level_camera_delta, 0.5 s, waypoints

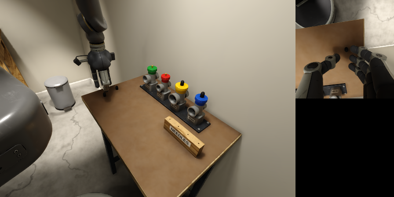R -199 388 603, 0 100 1, -44 -2 90, 26, tips 0 -26 176, 30 23 178, 0 24 178, -30 24 178. Camera 458, 2 61 79, 100 -3 0

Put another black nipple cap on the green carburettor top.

R490520502500500500501t500500500i500500500m500500500r500500500
